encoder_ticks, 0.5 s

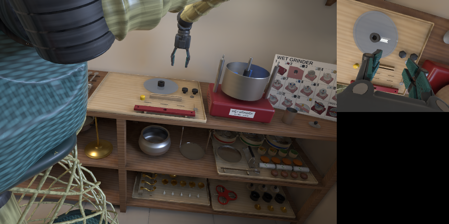R joints 105 10 55 79 113 63 25, 832 63 185, -1 0 -100, 55 -84 0, 63. Torso joints 787. Base. Camera -118 -574 581, 69 49 -54, 63 -77 10
3240,2165,2670,2942,3338,2761,2327,63,787,0,0,2048

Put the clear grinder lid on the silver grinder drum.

3178,2071,2666,2884,3320,2731,2380,65,787,0,0,2048
